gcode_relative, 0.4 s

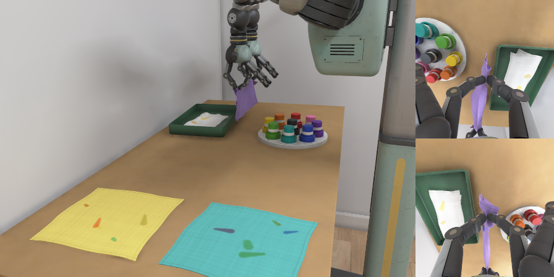R 445 -295 182, 0 0 -100, -99 -15 0, 0, tips 0 -6 144, 23 102 129, 0 11 147, -23 102 129. L 419 -105 183, 1 1 -100, 99 15 1, 0, tips 0 12 144, 23 -104 128, 0 -5 143, -23 -106 126. Base. Camera -67 1122 443, 42 -84 -33, -90 -44 -4

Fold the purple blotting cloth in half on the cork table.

T1 G91 G1 X0.0 Y-5.1 Z-0.2
T2 G91 G1 X-0.1 Y-5.2 Z0.2
